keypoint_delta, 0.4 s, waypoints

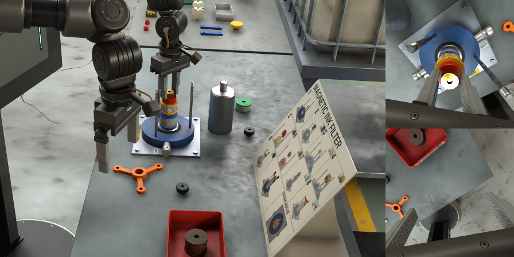R -117 664 966, 0 100 0, -38 0 -92, 110. L -27 792 1467, 0 100 0, -72 0 -69, 34. Base. Camera 947, 3 53 85, 100 -5 0

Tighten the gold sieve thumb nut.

R500500500 L500500500524499524475499477 B500500500
